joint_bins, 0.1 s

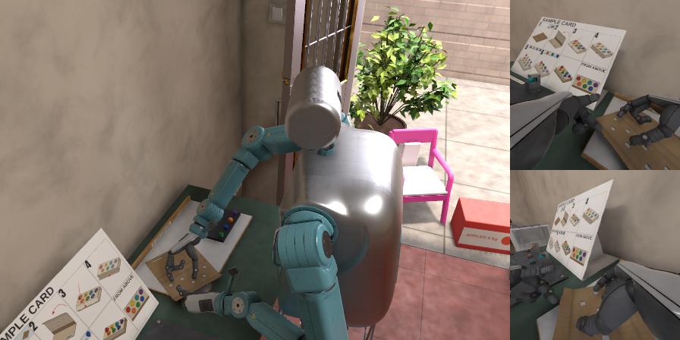R joints 70 23 -112 78 6 2 120, 454 44 37, -31 64 -70, 90 44 0, 35, tips 15 12 124, 15 81 125, 6 44 74. L joints -17 12 -25 113 -36 -30 109, 396 100 40, 52 -64 -57, -78 -63 0, 0, tips 52 -87 90, 16 -56 127, 6 -44 74. Torso joints 319. Base. Camera -14 894 1117, 22 -79 -58, -96 -28 1

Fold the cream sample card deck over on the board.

130 125 125 125 129 128 128 96 128 128 128 128 128 128 128 128 128 128 128 128 128 128 128 128 0 128 128 128 128 128 128 128 128 128 128 128 128 128
